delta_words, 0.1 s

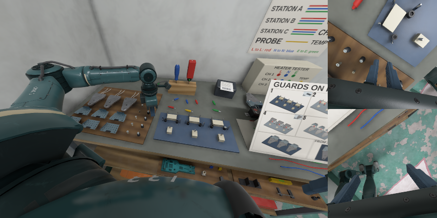R 434 351 36, 0 100 0, 87 0 -49, 110. L -58 389 393, 1 100 2, 19 1 -98, 18. Base. Head 29 43. Camera 461, 0 68 73, 100 0 0

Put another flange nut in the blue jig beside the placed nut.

R right 0 L left 52 down 2 away 9 cw 1
